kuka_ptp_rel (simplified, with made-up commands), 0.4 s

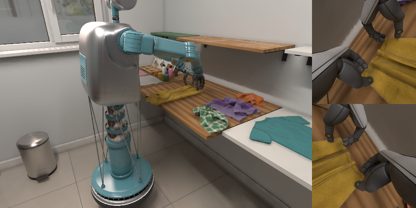R joints 86 9 -115 53 70 -30 42, 646 -58 821, 0 0 -100, 93 38 0, 29, tips 15 25 125, 21 68 125, 4 68 125. L joints 80 13 -101 55 61 -36 38, 644 66 821, 0 0 -100, -93 36 0, 28, tips 15 -26 124, 21 -68 126, 4 -68 126. Torso joints 314. Base. Camera -313 -1118 1328, 44 80 -41, 87 -49 -2

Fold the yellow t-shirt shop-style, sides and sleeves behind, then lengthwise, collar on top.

R: PTP_REL {A1 -2.47, A2 -1.35, A3 0.35, A4 -3.60, A5 0.37, A6 1.45, A7 -1.87}
R: GRIP(28.4)
L: PTP_REL {A1 -2.03, A2 -1.51, A3 0.15, A4 -3.50, A5 0.01, A6 1.87, A7 -1.45}
L: GRIP(28.2)
